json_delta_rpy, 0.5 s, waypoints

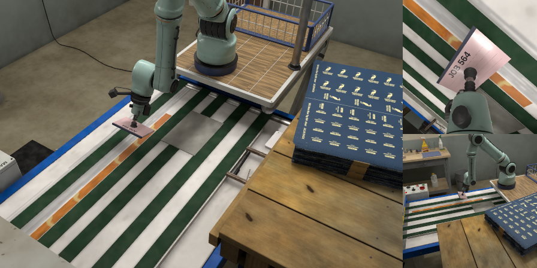R 678 -147 85, 38 -8 -92, -61 -77 -18, 0. Camera 1451 589 995, -64 -38 -67, -53 85 2

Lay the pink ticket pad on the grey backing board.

{"arm": {"position": {"x": -126.6, "y": 119.4, "z": -11.3}, "rotation": {"roll": 4.4, "pitch": 20.5, "yaw": 0.6}}}
